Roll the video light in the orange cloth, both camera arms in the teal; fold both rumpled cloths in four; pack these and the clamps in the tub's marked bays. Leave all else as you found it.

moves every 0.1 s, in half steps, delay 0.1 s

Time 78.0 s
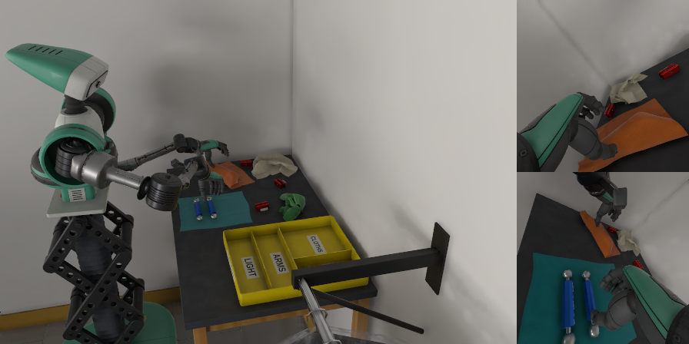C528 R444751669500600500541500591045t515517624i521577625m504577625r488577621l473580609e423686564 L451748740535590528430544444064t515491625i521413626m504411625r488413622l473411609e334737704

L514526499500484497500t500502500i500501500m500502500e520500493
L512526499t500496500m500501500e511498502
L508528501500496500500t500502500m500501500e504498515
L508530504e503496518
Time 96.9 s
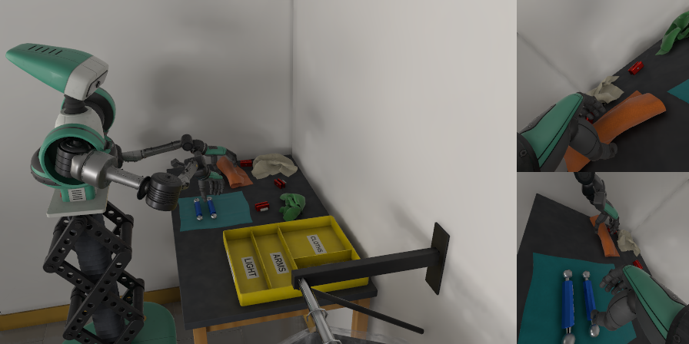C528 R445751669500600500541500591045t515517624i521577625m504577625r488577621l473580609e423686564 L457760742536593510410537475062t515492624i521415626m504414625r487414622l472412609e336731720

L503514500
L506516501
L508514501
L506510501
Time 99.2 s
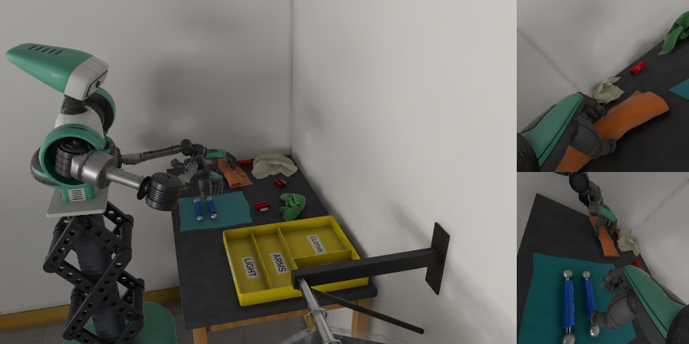C528 R444751669500600500541500591045t515517624i521577625m504577625r488577621l473580609e423686564 L458763743540591511412541475044t516486625i521426626m504427626r487430622l473433609e335732718

Lt500484498i499510499m500503499r501504499l500499500
Lt500480497i499512498m501504499
hold
Lm500504499
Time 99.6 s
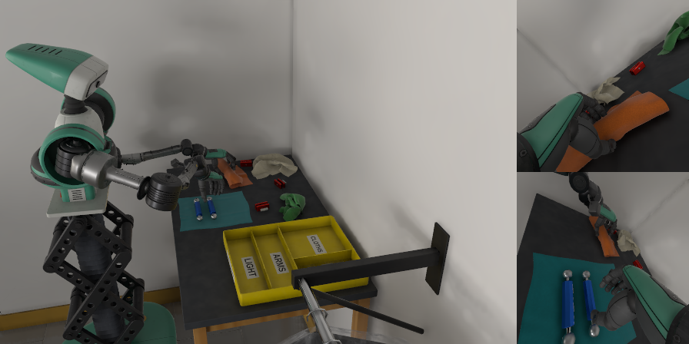C528 R444751669500600500541500591045t515517624i521577625m504577625r488577621l473580609e423686564 L458762743540591511412541475043t516485625i521427626m504428625r487430622l473433609e335732718

hold
hold
L500504500499502508500t500492499i500506499m500501500r500502499
L503502500495502516500t500486498i500509498m500503499r500503499
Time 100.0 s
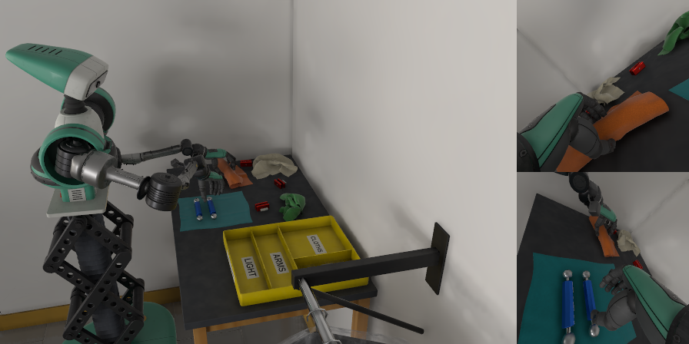C528 R444751669500600500541500591045t515517624i521577625m504577625r488577621l473580609e423686564 L458762743540591511412541475042t516485625i521427626m504428625r487430622l473433609e335732718

L504502502492504523500t500481497i500512498m500504499
L507500502492504529500
L507500502493504530500i500512498
L506500501491504532500
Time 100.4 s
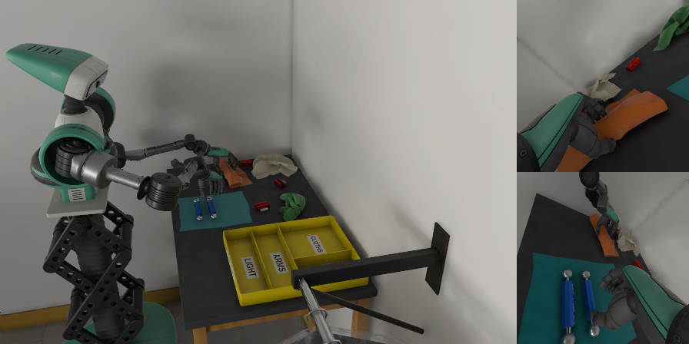C528 R444751669500600500541500591045t515517624i521577625m504577625r488577621l473580609e423686564 L459762743527596507407528476041t516484625i521426626m504428625r487430622l473433609e340730722

L506500501491504532500t499497499i500504499m500502500l500502500
L506500501491504532500t500493499i500505499m500501500r500504500l500499500
L506502501493504530500t500487498i500508498m500502499
L506500501493504530500t501481497i500510498m501503499
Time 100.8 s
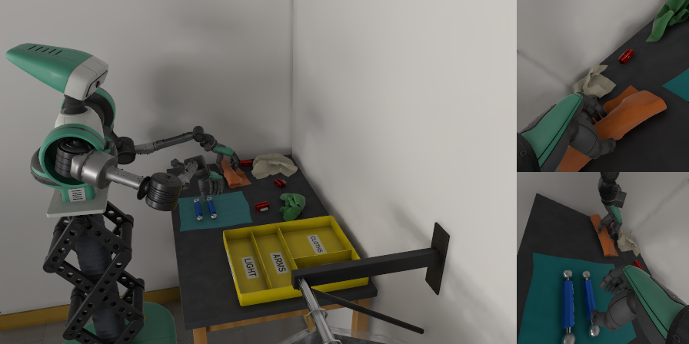C528 R444751669500600500541500591045t515517624i521577625m504577625r488577621l473580609e423686564 L459762743509600502403509477041t515484625i521427626m504428625r487431622l473434609e350726726

L507500500493504530500t501480497i500511498
L507500500493504530500
L507502500493504530500
L506502501492504529500
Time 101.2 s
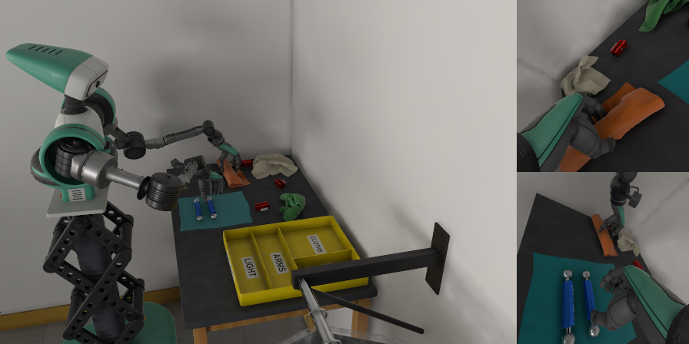C528 R444751669500600500541500591045t515517624i521577625m504577625r488577621l473580609e423686564 L460762743488599498403487480040t516483625i521427626m504428625r487431622l473432609e362721728

L506502501494504529500
L507504500494504529500
L507504500494504529500
L506504498494504529500
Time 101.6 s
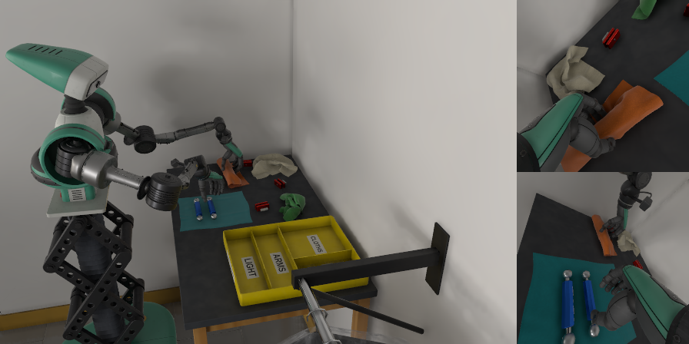C528 R445751669500600500541500591045t515517624i521577625m504577625r488577621l473580609e423686564 L461762743464593494408464484040t516482625i521427626m504428625r487431622l473432609e374714727

L503506498496504528500m500503499
L503506498496504525500
L502506499497504520500
L502504499498502514500
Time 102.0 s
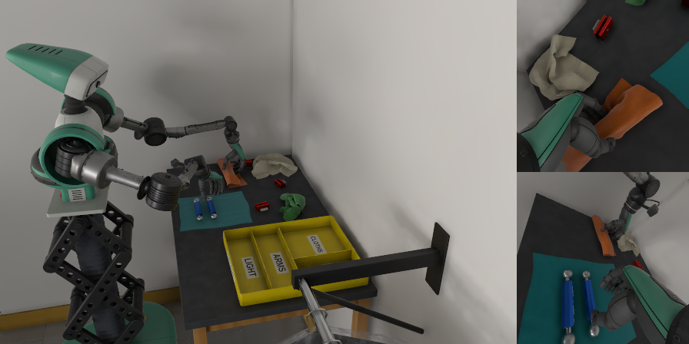C528 R445751669500600500541500591045t515517624i521577625m504577625r488577621l473580609e423686564 L461763743447584492417446488039t516482625i521427626m504429625r487431622l473432609e386703724

L500504500499500508500
hold
hold
hold
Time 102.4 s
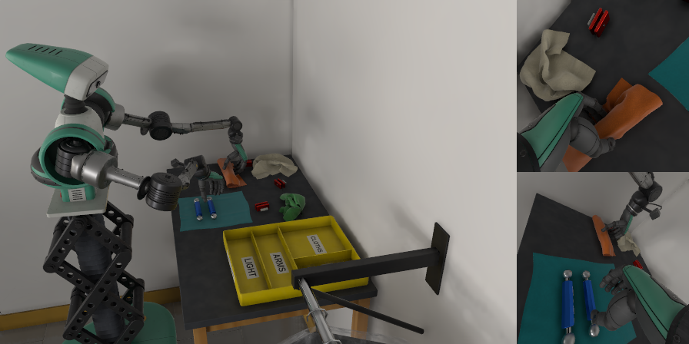C528 R445751669500600500541500591045t515517624i521577625m504577625r488577621l473580609e423686564 L462763743441580492420440489039t515482625i521427626m504429625r487432622l473432609e392697722

L498502501t500484497i500509498m500501500r500501499l499499500
L501500502500500500500t500494499i500500499m500495501r500494500l500493501
L501498502t500505500i500491500m500488501r501488500l500484501
L503496500t500510499i500488500m500487500r501487500l500483500
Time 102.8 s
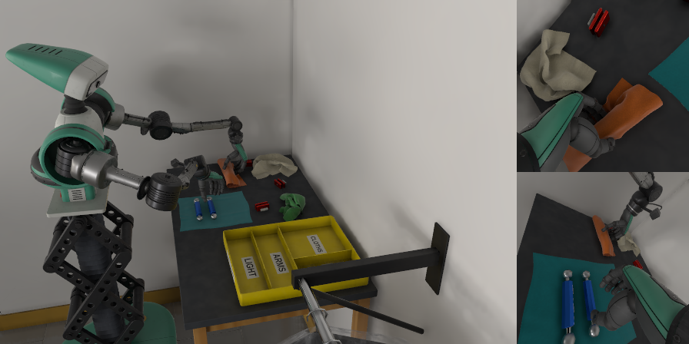C528 R444751669500600500541500591045t515517624i521577625m504577625r488577621l473580609e423686564 L462762743441580492420440489041t515482625i521426625m504426625r487428622l473427610e392697721

L506492501t500512500i500489500r500488499
L508488501500500497500t500506500i500495500l500495499
L506488501503500490500
L500488503504498482500
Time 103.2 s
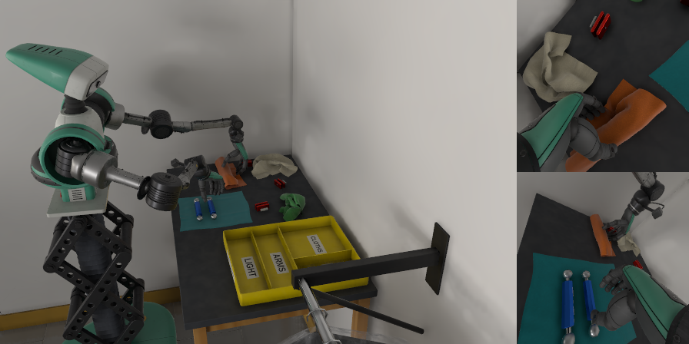C528 R445751669500600500541500591045t515517624i521577625m504577625r488577621l473580609e423686564 L463761743441580492420441489063t515493625i521415625m504415625r487415622l473413610e393695721

L492492503505498476500
L488494501502498473500
L489496498504498472500
L487496500506498471500
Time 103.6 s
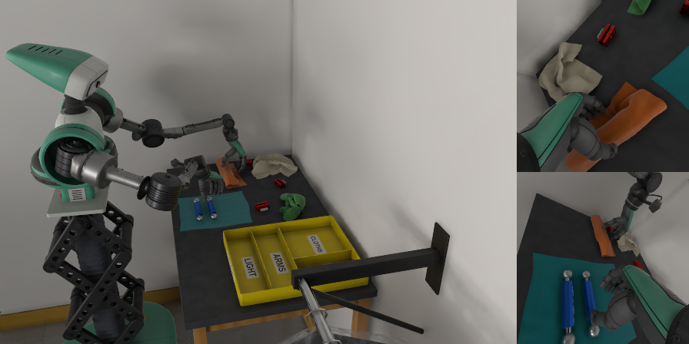C528 R445751669500600500541500591045t515517624i521577625m504577625r488577621l473580609e423686564 L462760743454589494412454487062t515492625i521415625m504415625r487414621l473412609e382707726

L487496500504498469500
L487498500505498466500
L487498500505498466500
L486500498505496466500e427532510
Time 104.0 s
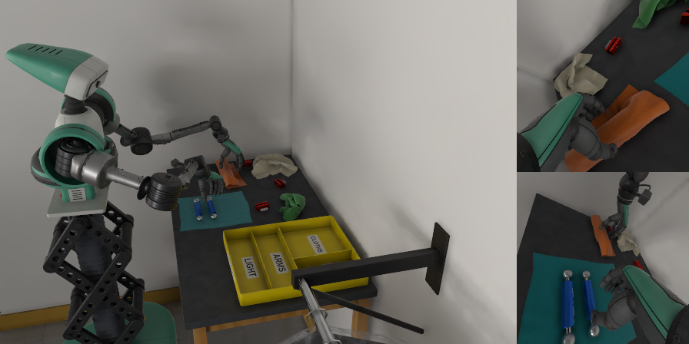C528 R445751669500600500541500591045t515517624i521577625m504577625r488577621l473580609e423686564 L461759743475597497404475485062t515492625i521415625m504415625r487414621l473412609e368717728

L486500498506496465500
L486502498506498465500
L487502500508498467500
L487504500506498468500
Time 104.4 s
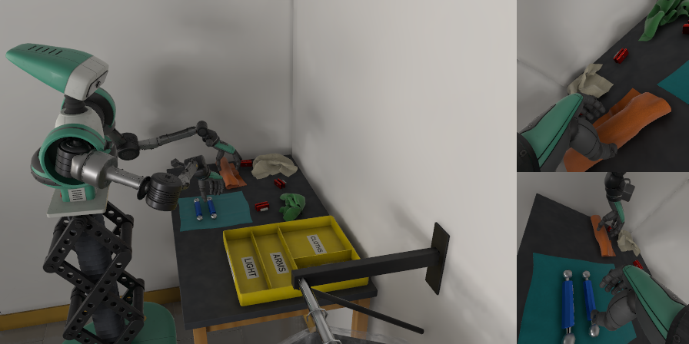C528 R444751669500600500541500591045t515517624i521577625m504577625r488577621l473580609e423686564 L459759743502600501402502483062t515492625i521415625m504415625r487414621l473412609e353723729

L489504498506498468500
L489504498506498471500
L489504498507498472500
L490506497505498474500
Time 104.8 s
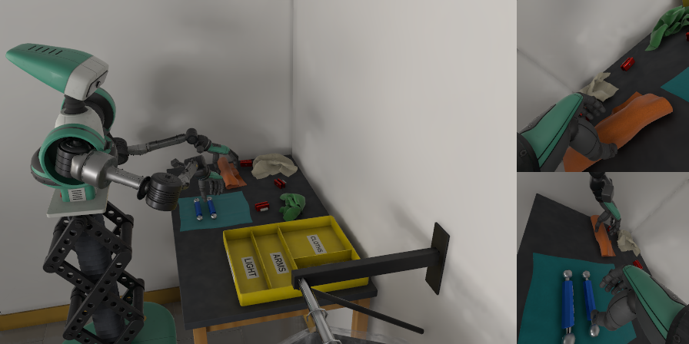C528 R445751669500600500541500591045t515517624i521577625m504577625r488577621l473580609e423686564 L457760743524597505405524482062t515492625i521415625m504415625r487414621l473412609e341728727

L493506498506498475500
L494506499504498479500
L499508498503500488500
L503514500
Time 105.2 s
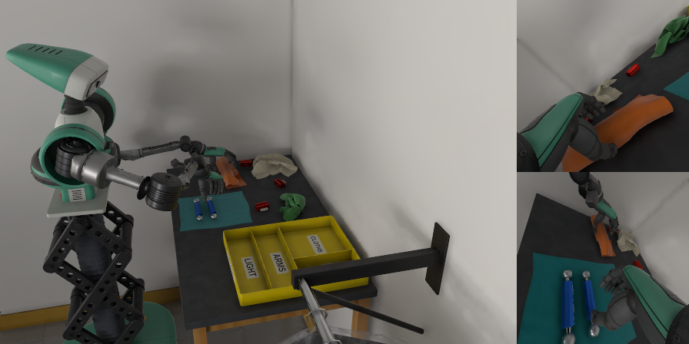C528 R444751669500600500541500591045t515517624i521577625m504577625r488577621l473580609e423686564 L456761743539592508410540481062t515492625i521415625m504415625r487414621l473412609e333730723

L507516502
L507514502
L504510499
L502504499
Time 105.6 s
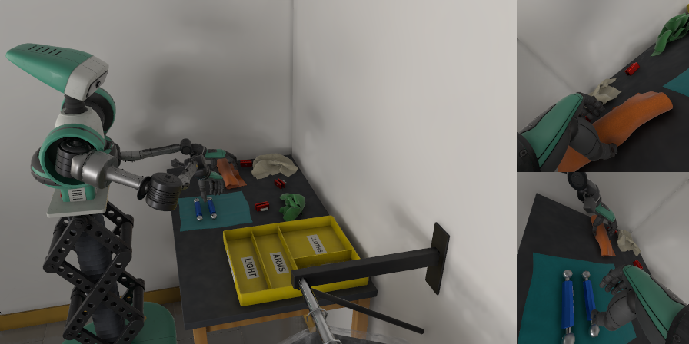C528 R445751669500600500541500591045t515517624i521577625m504577625r488577621l473580609e423686564 L458764743540591509410541482062t515492625i521415625m504415625r487414621l473412609e333730722

hold
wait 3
Lt500495500i500505500m500505500r500505500l500504500
hold
Lt500495500i500505500m500505500r500505500l500504500
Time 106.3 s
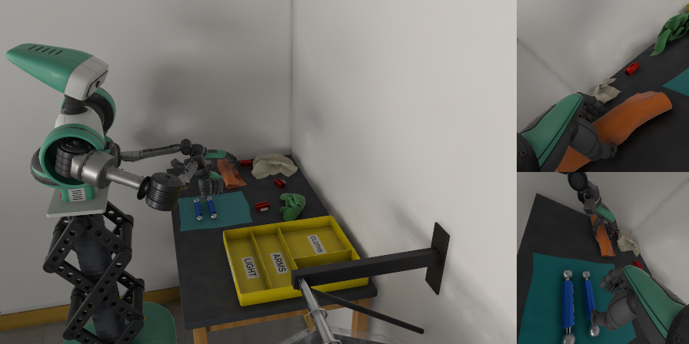C528 R444751669500600500541500591045t515517624i521577625m504577625r488577621l473580609e423686564 L458764743540591509410540482060t515491625i521416626m504416625r487415621l473413610e334731722

Lt500496500i500505500m500505500r500505500l500504500
Lt500496500i500505500m500505500r500505500
Lt500496500i500505500m500505500r500505500l500503500
Lt500496500i500505500m500504500r500505500l500503500
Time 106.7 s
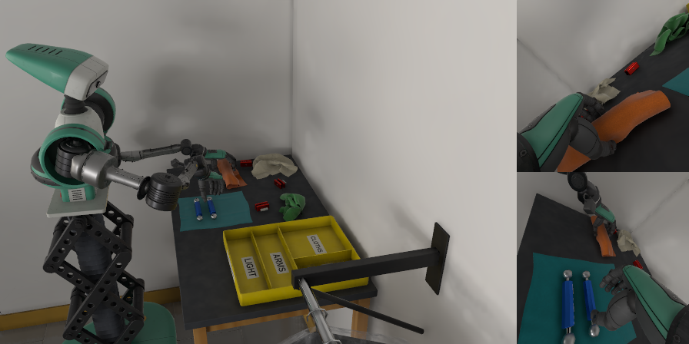C528 R444751669500600500541500591045t515517624i521577625m504577625r488577621l473580609e423686564 L458764743540591509410541482048t515487625i521423626m504424625r487423621l473419610e334731722

Lt500495500i500505500m500504500r500505500l500503500
Li500506500m500505500r500505500l500503500
Lt500499500i500506500r500505500l499503500
Li500507500m500505500r500505500l499503500
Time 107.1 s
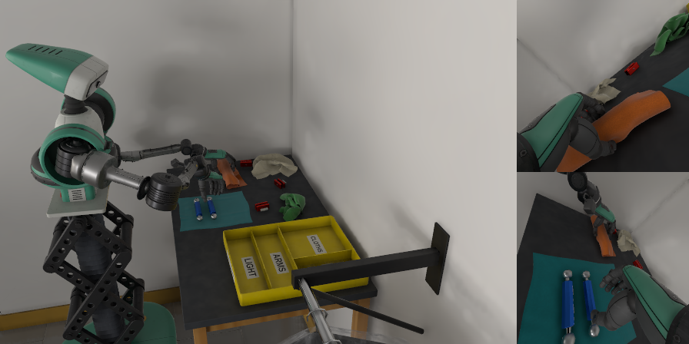C528 R444751669500600500541500591045t515517624i521577625m504577625r488577621l473580609e423686564 L458764743540591509410541482045t515487625i521427626m504427625r487427622l473423609e334731722

Li500508500m500505500r500505500l500504500
Lt500498499i500508499m500505500r500506500l500504500
Lm500506500r500506500l500504500
Lt500497500i500504499m500506500r500506500l500504500
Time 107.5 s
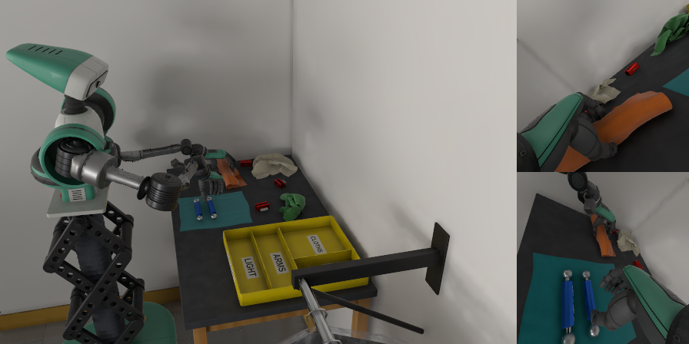C528 R445751669500600500541500591045t515517624i521577625m504577625r488577621l473580609e423686564 L458764743540591509410541482044t515491624i521432626m504432626r487431622l472428609e334730722

Lm500506499r501507499l500505500
Lm500507499r501507499l500505500
Lt500496500m500507499r501505499l500506500
Lt500495500i500502499m500502499r500502499l500507500
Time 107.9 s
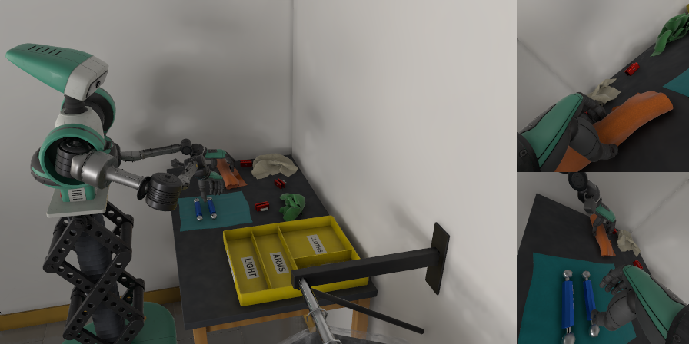C528 R444751669500600500541500591045t515517624i521577625m504577625r488577621l473580609e423686564 L458763743540591509410541482044t516494624i521434626m504436626r487435622l472434610e334730722

Lt500488500i500505499m500503499r500503499
Lt500482499i499508498m500504498
Lt500480499i499509498m500505498
Lm500506498l500501500
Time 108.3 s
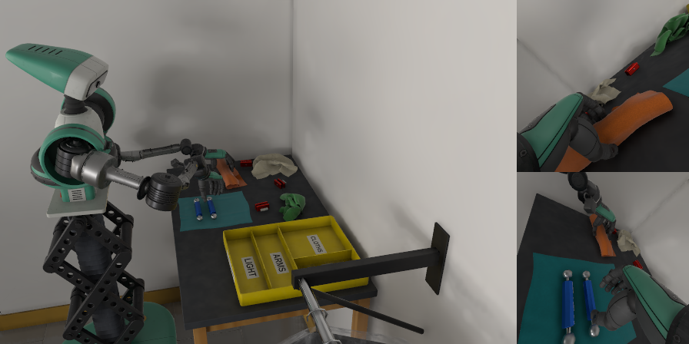C528 R444751669500600500541500591045t515517624i521577625m504577625r488577621l473580609e423686564 L458763743540591509410541482043t516493624i521435626m504436626r487435622l472439610e334730722

Lt500480498i500510498
Lt500479498
Ll500501500
Lt500479498i499511497m500507498l500502500
hold
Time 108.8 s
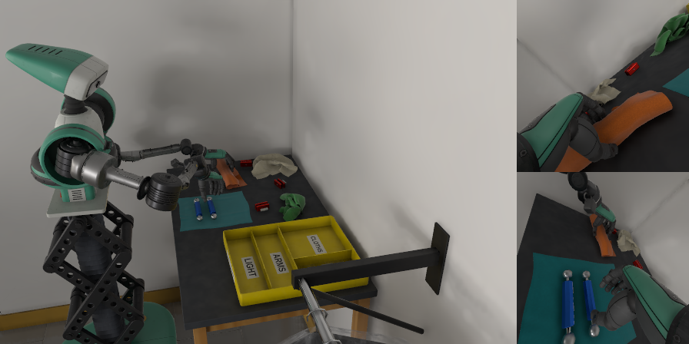C528 R444751669500600500541500591045t515517624i521577625m504577625r488577621l473580609e423686564 L458763743540591509410541482043t516493624i521435626m504436626r487435622l472440610e334730722

L501502502498500507500
L503502500495500514500i500511497
L506500501494500522500
L506500501492500526500m501507498
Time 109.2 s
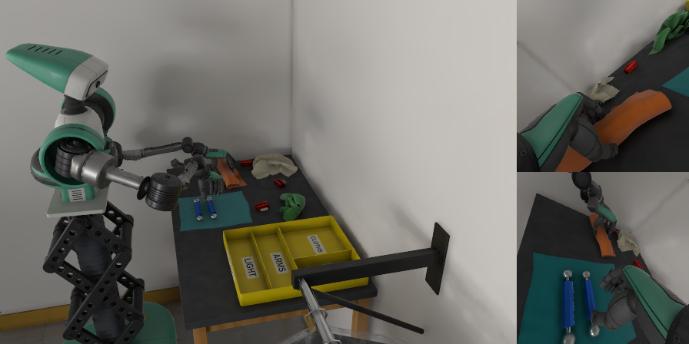C528 R444751669500600500541500591045t515517624i521577625m504577625r488577621l473580609e423686564 L458764743536593508409536482043t516493624i521435626m504436626r487435622l472441610e335730723

L506498501492500529500
L506498501493500530500
L506498501494502529500t500478498
L506498501494502529500m500507497r501503499
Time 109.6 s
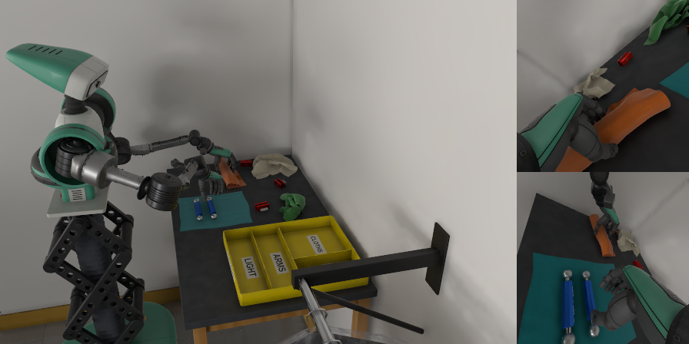C528 R445751669500600500541500591045t515517624i521577625m504577625r488577621l473580609e423686564 L458764743514599502403514481042t516493624i521435626m504436626r487436622l472441610e344727727

L506496501494502529500
L506498501494502529500
L506498501494502529500
L504498499494500529500
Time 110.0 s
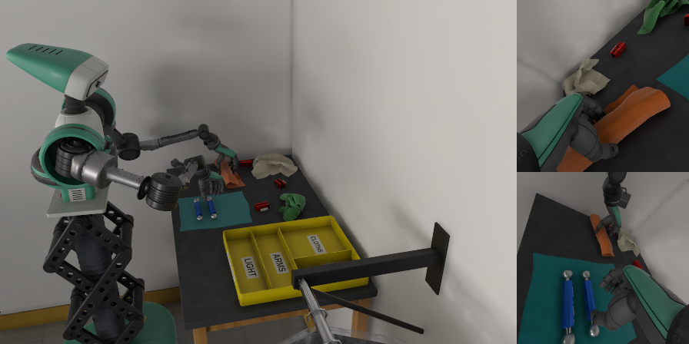C528 R445751669500600500541500591045t515517624i521577625m504577625r488577621l473580609e423686564 L459764743493600499402493482042t517493625i521435626m504436626r488436622l472442610e354723729

L504498499494500529500m500507498
L504500499494502529500
L506500498494502529500
L506500498494502529500l500501499
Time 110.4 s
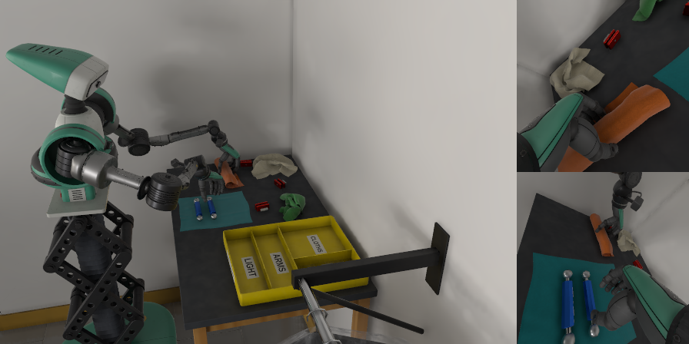C528 R445751669500600500541500591045t515517624i521577625m504577625r488577621l473580609e423686564 L459765743473596495405472483042t517493625i521435626m504437626r488436622l472442610e365718729

L504502499494502529500
L504502499494502529500
L503502500496502528500
L503502498496502525500
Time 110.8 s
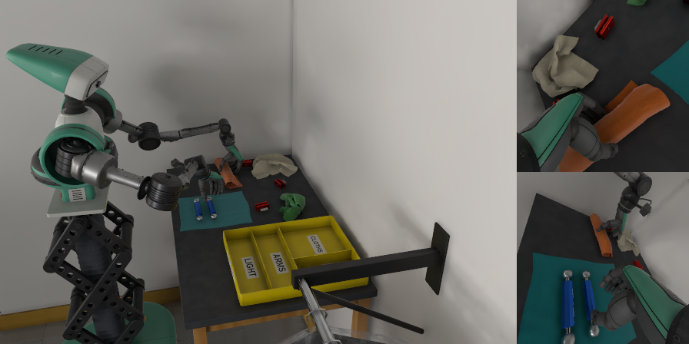C528 R445751669500600500541500591045t515517624i521577625m504577625r488577621l473580609e423686564 L459765743453588492413453486042t517493625i521435626m504437626r488436622l473443609e377711727

L502502499497502520500
L500498497498500514500i500511497
hold
hold
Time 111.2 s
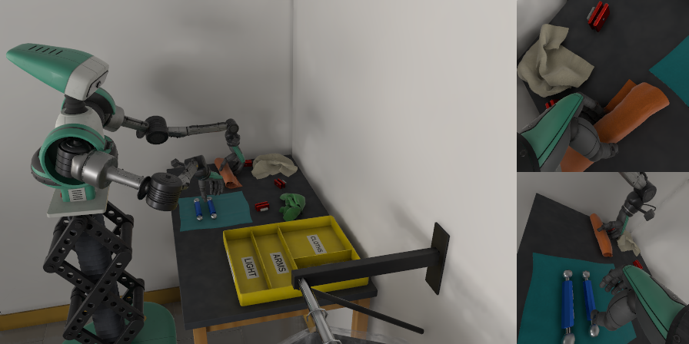C528 R445751669500600500541500591045t515517624i521577625m504577625r488577621l473580609e423686564 L459766743442581491420442487041t517492625i521435626m504437626r488436622l473443609e387703724

hold
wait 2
L503496500t499480498i499509498m500505498r500500499l499498501
Lt499488499i499497499m500494499r499491500l499490502
L503494500t499496500i499484500m500487499r500485500l499477502
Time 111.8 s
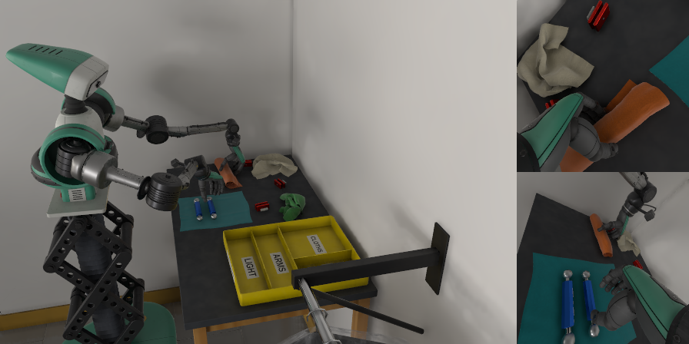C528 R445751669500600500541500591045t515517624i521577625m504577625r488577621l473580609e423686564 L459766743443581491420442487042t516492624i521434626m504436627r488435622l472441609e387702723

L503492500t499501500i500482499m501484499r500481500l500478500
L504492499t499504500i500483499m500483499l500485499
L506494501i500485499m500487499l501490498
L506492501501500494500i500488499m500490499
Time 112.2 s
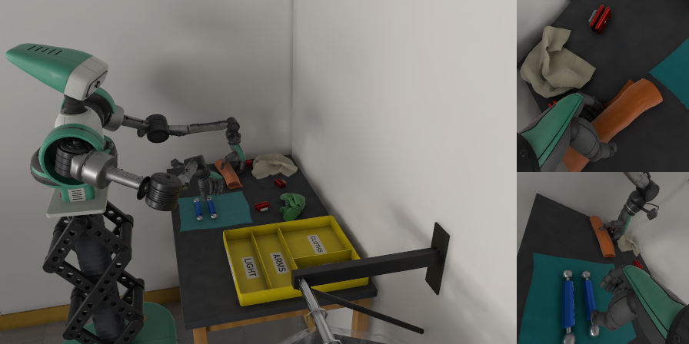C528 R444751669500600500541500591045t515517624i521577625m504577625r488577621l473580609e423686564 L460764743443581491420442487057t515491624i521419625m504418625r488416622l471417610e388701723

L504490502502500486500i500490499m500493500r500499500
L498490501504498479500m500498500
L493492500505498474500i500501501m500503501
L490492500506498471500i500506501m500504501
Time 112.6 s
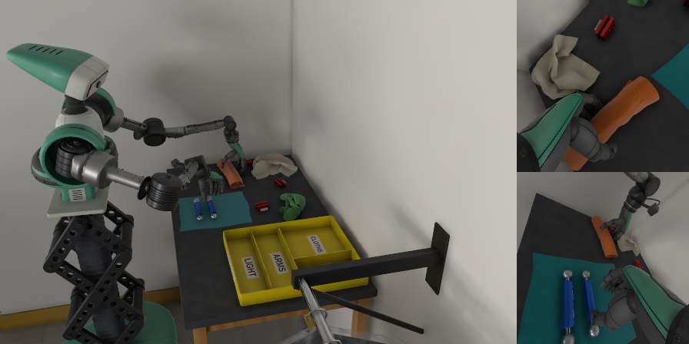C528 R445751669500600500541500591045t515517624i521577625m504577625r488577621l473580609e423686564 L461762743450586492415449486068t515492624i521408624m504410625r488414622l472412609e383706725

L488492501506496471500
L490492500506496471500i500504500
L489494498506496468500m500501500
L489494498508496467500i500502500
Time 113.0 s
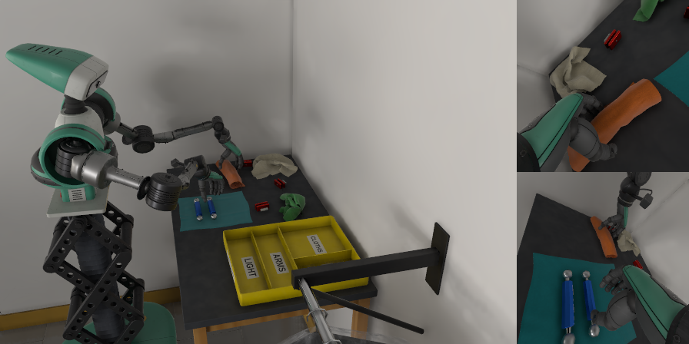C528 R445751669500600500541500591045t515517624i521577625m504577625r488577621l473580609e423686564 L460761743471596495406471482063t515492624i521413625m504414625r488414622l472412609e370715729

L484494499508496467500i500502500
L486496498506498465500
L486498498506498465500
L486498498508496467500
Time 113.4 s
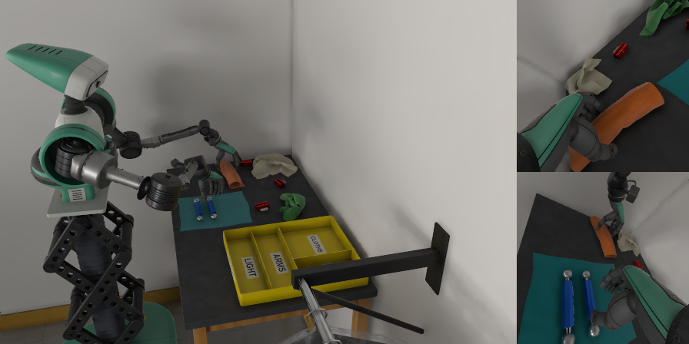C528 R445751669500600500541500591045t515517624i521577625m504577625r488577621l473580609e423686564 L458760743496600499402496479063t515492624i521415625m504415625r488414622l472412609e355722730

L486498498509496468500
L488500497507496470500
L488502497507498470500
L488502497507498472500i500499500
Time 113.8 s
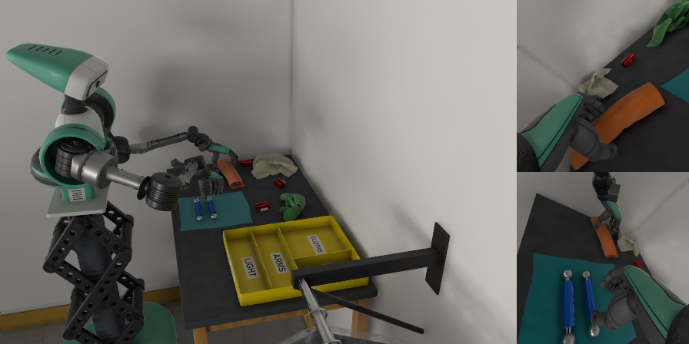C528 R445751669500600500541500591045t515517624i521577625m504577625r488577621l473580609e423686564 L456759742518598505404519477062t515492624i521415625m504415625r488414622l472412609e342727728

L488502497508498474500
L489504496506498475500
L492504496504498479500
L497508500503498488500
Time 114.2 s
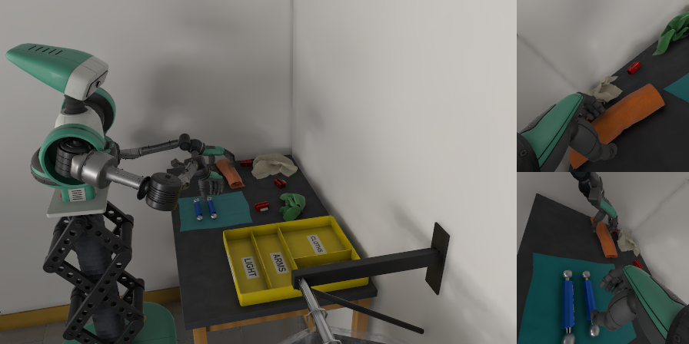C528 R444751669500600500541500591045t515517624i521577625m504577625r488577621l473580609e423686564 L454759742536593509410537477063t515492624i521414625m504415625r488414622l472412609e333730723

L504512502
L507516502
L508516501
Li500501500
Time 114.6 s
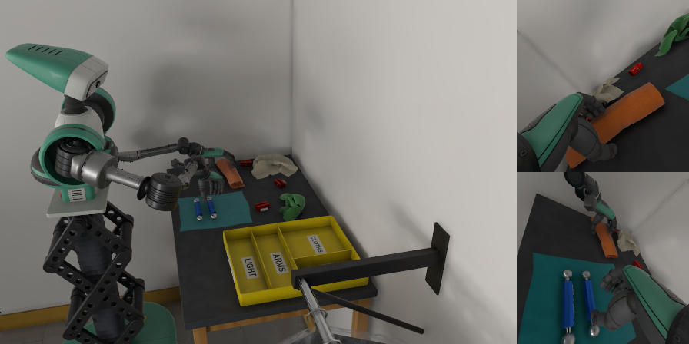C528 R444751669500600500541500591045t515517624i521577625m504577625r488577621l473580609e423686564 L456761742540591511412541477064t515492624i521413625m504414625r488414622l472412609e331731721

hold
Li500503501m500503500
Li500504501
hold
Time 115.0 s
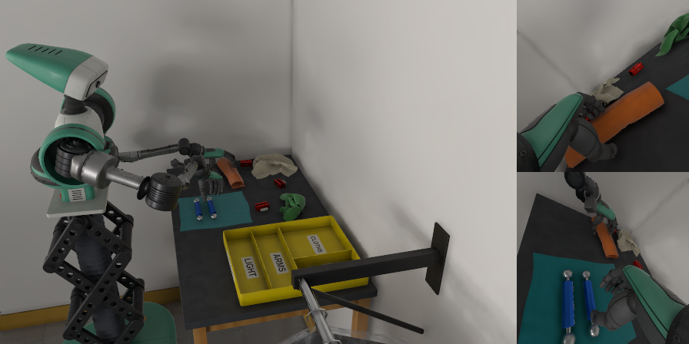C528 R444751669500600500541500591045t515517624i521577625m504577625r488577621l473580609e423686564 L456761742540591511412542477065t515492624i521412625m504413625r488414622l472412609e332731721

Lt500497500m500504500r500503500l500503500
Lt500495500i500504500m500505500r500505500l500505500
Lt500495500m500505500r500505500l500505500
Lt500495500i500504500m500505500r500505500l500505500
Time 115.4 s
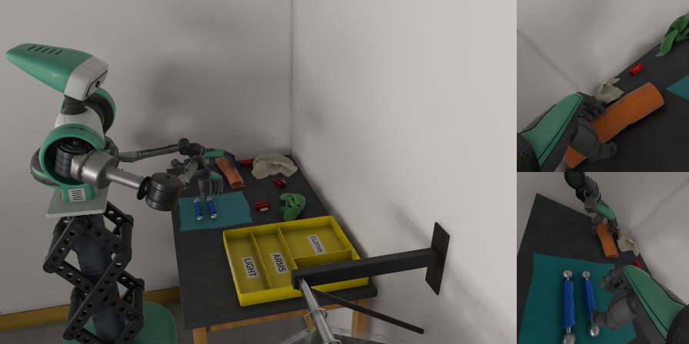C528 R444751669500600500541500591045t515517624i521577625m504577625r488577621l473580609e423686564 L456761742540591511412542477060t515489624i521413626m504414625r488418622l473416609e332731721

Lt500496500i500505500m500505500r500505500l500505500
Lt500496500m500505500r500505500l500505500
Lt500496500i500505500m500505500r500505500l500505500
Li500505500m500505500r500505500l500505500
